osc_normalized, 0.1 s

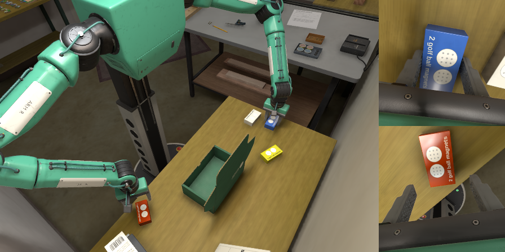R 300 -400 945, 0 -1 -100, -56 -83 1, 78. L 524 331 879, 0 -1 -100, -100 -6 0, 54. Base. Camera 758 -548 1843, -45 48 -76, 79 61 -8

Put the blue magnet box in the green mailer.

[0.000, 0.000, 0.000, 0.000, 0.000, 0.000, -0.42, 0.000, 0.000, 0.000, 0.000, 0.000, 0.000, 0.10, 0.000, 0.000, 0.000]
